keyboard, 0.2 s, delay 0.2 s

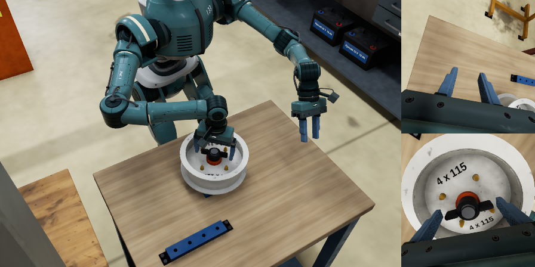R 48 1010 819, -1 100 0, -96 -1 28, 108. L 355 933 823, 10 83 -55, -85 -22 -48, 42. Base. Camera 1137, 0 75 67, 100 0 0

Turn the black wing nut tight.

R> a6 r26 w7 k2 l2
